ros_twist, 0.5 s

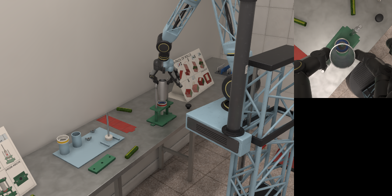R 582 3 1039, 29 -23 -93, -64 -77 -1, 43, tips 0 -36 176, 30 94 176, 0 31 178, -30 102 174. Base. Camera -696 1162 1729, 70 -57 -42, -64 -77 -1

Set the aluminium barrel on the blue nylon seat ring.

twist: {linear: {x: 0.011, y: -0.007, z: -0.018}, angular: {x: 0.00, y: 0.00, z: 0.00}}
gripper: {position: 0.028}
thumb: {thumb_x: 0.000, thumb_y: 0.000, thumb_z: 0.000}
index: {index_x: 0.000, index_y: 0.000, index_z: 0.000}
middle: {middle_x: 0.000, middle_y: 0.000, middle_z: 0.000}
ring: {ring_x: 0.000, ring_y: 0.000, ring_z: 0.000}
cmd_vel: {linear: {x: 0.000, y: 0.000}, angular: {z: 0.000}}
